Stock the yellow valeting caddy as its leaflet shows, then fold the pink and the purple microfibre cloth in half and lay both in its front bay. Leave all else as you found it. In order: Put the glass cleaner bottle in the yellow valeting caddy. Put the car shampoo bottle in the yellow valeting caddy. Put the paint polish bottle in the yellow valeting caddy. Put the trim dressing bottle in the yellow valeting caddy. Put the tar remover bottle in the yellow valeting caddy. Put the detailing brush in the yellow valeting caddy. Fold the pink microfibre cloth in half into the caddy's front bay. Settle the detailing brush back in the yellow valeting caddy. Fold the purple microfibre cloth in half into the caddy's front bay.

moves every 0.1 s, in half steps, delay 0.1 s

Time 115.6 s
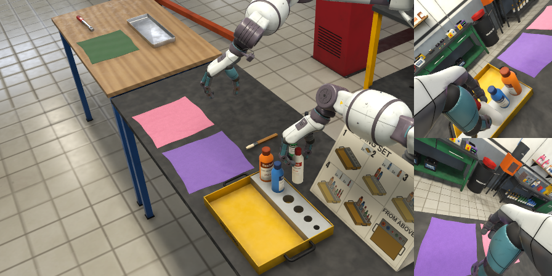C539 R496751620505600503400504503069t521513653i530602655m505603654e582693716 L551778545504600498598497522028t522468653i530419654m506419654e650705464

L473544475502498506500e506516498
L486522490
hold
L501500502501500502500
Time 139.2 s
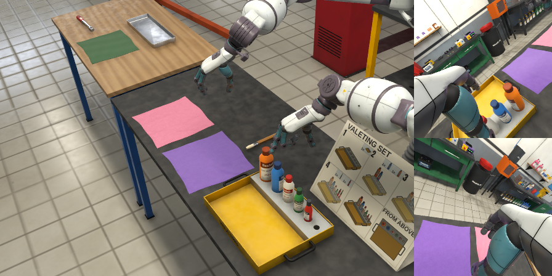C539 R490748621502600508400501505069t521513653i530602655m505603654e581691712 L550766553492600500597508524085t521513652i521371653m508445595e646690466

L484512530501506497500t500490501i500506502m500500499
L471522555503514495500t500487501i500509502
L459532576502524493500t500489501i500511501e432498543
L457536583501530491500i500511500e429498548
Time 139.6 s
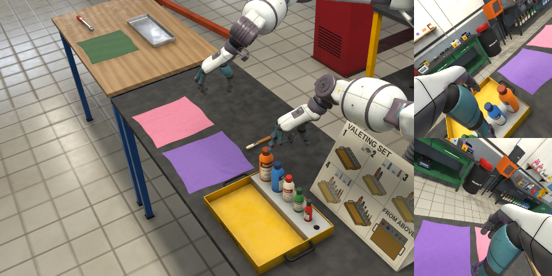C539 R490748621502600508400501505069t521513653i530602655m505603654e581691712 L546769561495600501599505516071t521503653i522379655m508445593e636690472

L463534581502534493500i500510500e439504545
L469532573505536494500t500499498i500509500e451506539
L474532563505536494500t500496499i500510497
L478530557503538495500t500492499i500510492
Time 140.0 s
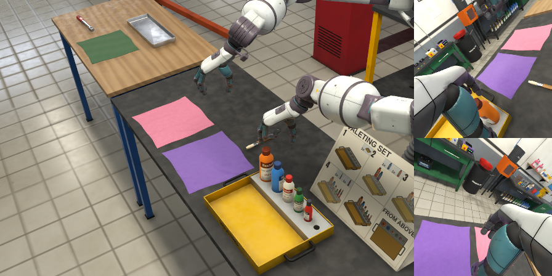C539 R490748621502600508400501505069t521513653i530602655m505603654e581691712 L537778580503600503599498488056t521496654i522394654m508445593e623691481

L480532555501538497500t500492499i501509488
L479530553502538499500t501490493i503508484e466506532
L479530553502538499500t502489486i503509488e467504534
L481530552503536501500t502489481i502509493e465508536
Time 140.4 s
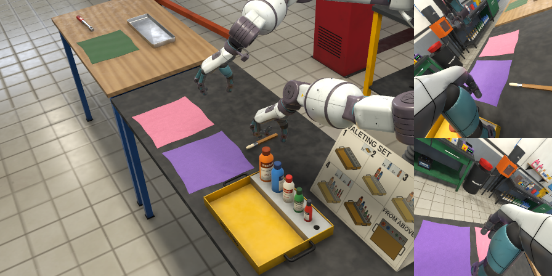C539 R490748621502600508400501505069t521513653i530602655m505603654e581691712 L533784591505600502591496460036t523483647i524407637m508445593e615692489

L483534554503536501500t501492486i501509498e466510538
L484538555503538501500t500492493i500503499e463514543
L481536559501538504500t500491498i500503500e463516548
L481542565501536504500t500500501i500502499m500500499e460524553
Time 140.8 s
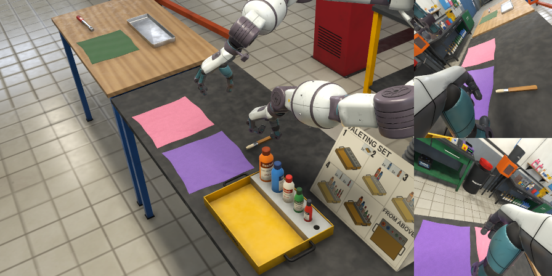C539 R490747621502600508400501505069t521513653i530602655m505603654e581691712 L529792603504600500577497436022t524472633i525414635m508445593e606695499

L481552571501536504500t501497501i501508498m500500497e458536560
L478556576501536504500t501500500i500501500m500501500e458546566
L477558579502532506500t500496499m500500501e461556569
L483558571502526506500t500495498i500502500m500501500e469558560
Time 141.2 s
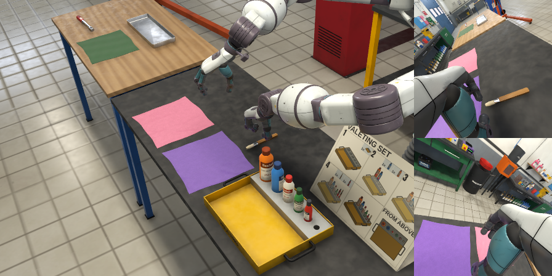C539 R490748621502600508400501505069t521513653i530602655m505603654e581691712 L524802618503600500559498419017t524470634i526418634m508446592e597704514

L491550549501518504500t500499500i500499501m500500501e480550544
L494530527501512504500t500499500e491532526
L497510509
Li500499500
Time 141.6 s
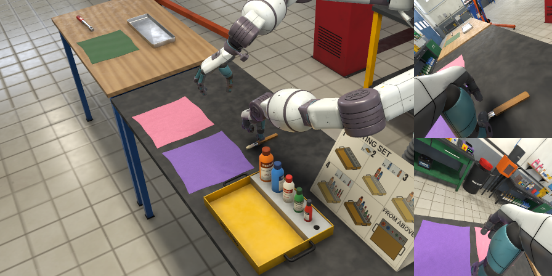C539 R490747621502600508400501505069t521513653i530602655m505603654e581691712 L521811627500600500548500413015t524467633i526417636m508446593e594711520

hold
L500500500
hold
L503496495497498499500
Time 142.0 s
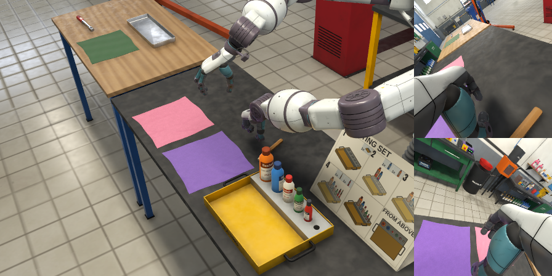C539 R490748621502600508400501505069t521513653i530602655m505603654e581691712 L522811627500600500549500413015t524467633i526417635m508446593e594712520

L513486481495494497500
L523478461495486497500
L532484442497478499500
L532498435500474500500e529470445
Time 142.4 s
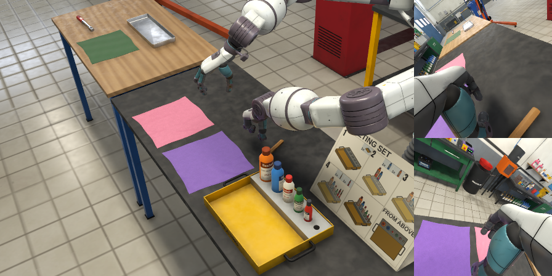C539 R490748622502600508400501505069t521513653i530602655m505603654e581691712 L525808621501600497555497417015t524467633i526417635m508446593e597705514

L522514449505480503500e525492454
L511522469505488503500
L504516486
L499504498
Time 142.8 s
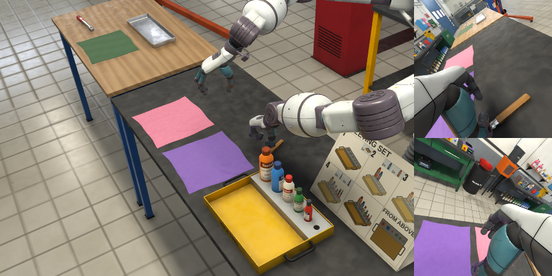C539 R490748621502600508400501505069t521513653i530602655m505603654e581691712 L530811612500600500566500425015t524467633i526417635m508446593e601705506

hold
hold
hold
hold
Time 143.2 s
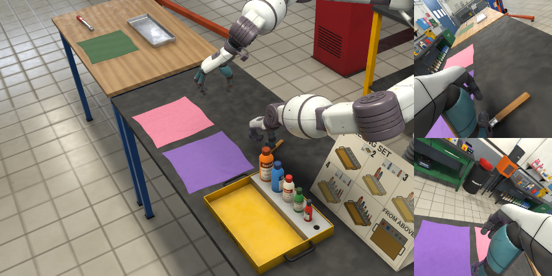C539 R490748621502600508400501505069t521513653i530602655m505603654e581691712 L530811612500600500566500424015t524467633i526417635m508446593e601705507

L499500498
L499500498
hold
hold
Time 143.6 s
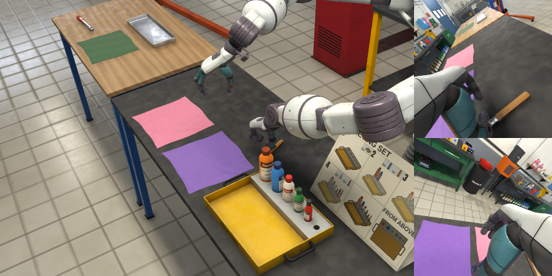C539 R490748621502600508400501505069t521513653i530602655m505603654e581691712 L529811611500600500566500424015t524467633i526417635m508446593e601705506

L508492493498496501500
L514488485498494501500
L517488480498488501500
L517496480500484500500
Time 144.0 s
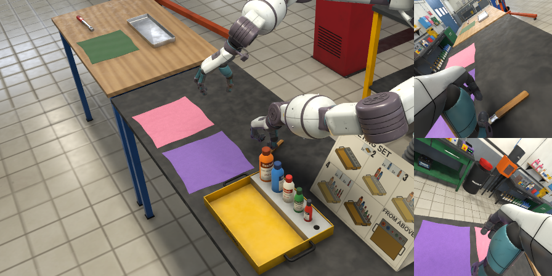C539 R490748621502600508400501505069t521513653i530602655m505603654e581691712 L532809608500600499571499429015t524467633i526417635m508446593e604705503

L510506484502486499500
L503512491502490499500
L501510496
L500504500500498500500
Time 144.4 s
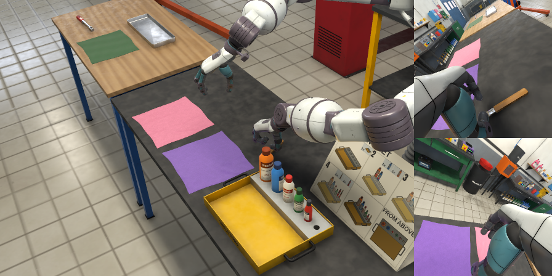C539 R490748621502600508400501505069t521513653i530602655m505603654e581691712 L533811606500600500575500434015t524467633i526417635m508446593e606708500

hold
hold
hold
hold
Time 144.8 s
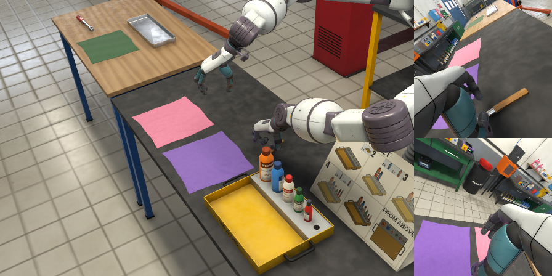C539 R490748621502600508400501505069t521513653i530602655m505603654e581691712 L533811606500600500575500434015t524467633i526417635m508446593e606708500

hold
hold
L501500502
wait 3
L500518500
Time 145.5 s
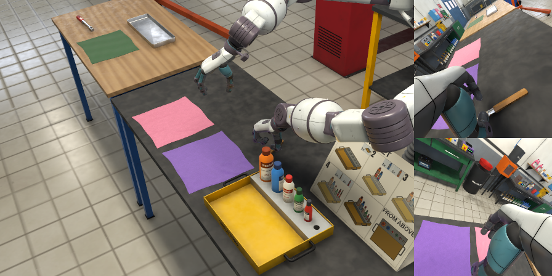C539 R490748621502600508400501505069t521513653i530602655m505603654e581691712 L533811607500600500575500434015t524467633i526417635m508446593e606708500

L500536500e496518508
L502550499e495526510
L500552500
L503546501
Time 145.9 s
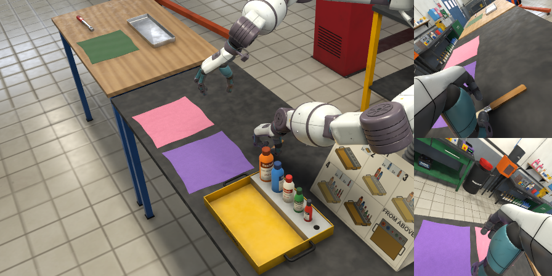C539 R490748621502600508400501505069t521513653i530602655m505603654e581691712 L534820607500600500575500434015t524467633i526417635m508446593e605714502

L502534499
L502524499
L503518501
L501512502
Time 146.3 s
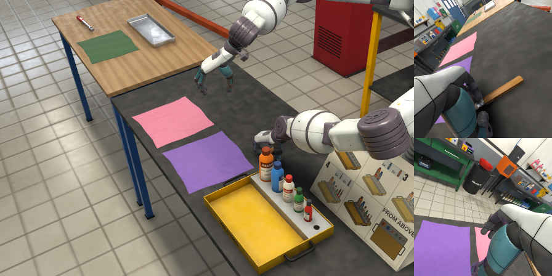C539 R490747621502600508400501505069t521513653i530602655m505603654e581691712 L534825607500600500575500434015t524467633i526417635m508446593e606718503

hold
hold
L502510499499500498500i500499502
hold
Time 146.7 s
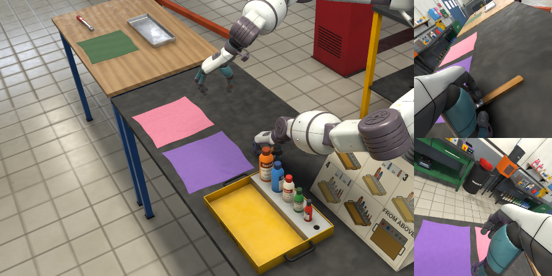C539 R490748621502600508400501505069t521513653i530602655m505603654e581691712 L534825607500600500575500434015t524467633i526417634m508446593e605718503

Li499498502
Lt500499501i500500502
L502506499t500495500i500503501
L500504500
L500504500i500504501
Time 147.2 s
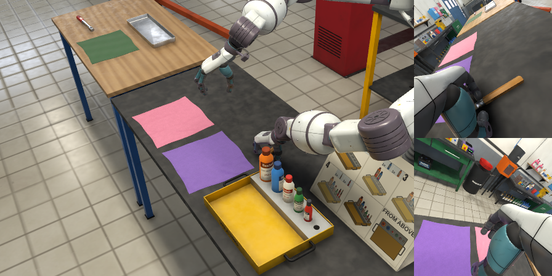C539 R490748621502600508400501505069t521513653i530602655m505603654e581691712 L533825607500600500575500434010t524463633i526419634m508446593e605718503

Lt500498500i501504501
L504504499i501504501
Lt500499500i501505500
Lt500498500i500505500
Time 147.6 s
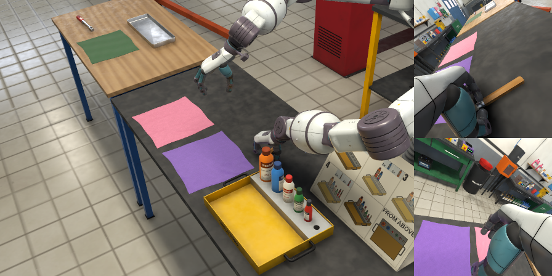C539 R490748621502600508400501505069t521513653i530602655m505603654e581691712 L534825607500600500575500434007t524461633i527423635m508446593e605718503

Lt500497500i500505500
Li500504501
Lt500497500i501504501
Lt500501500i500500501
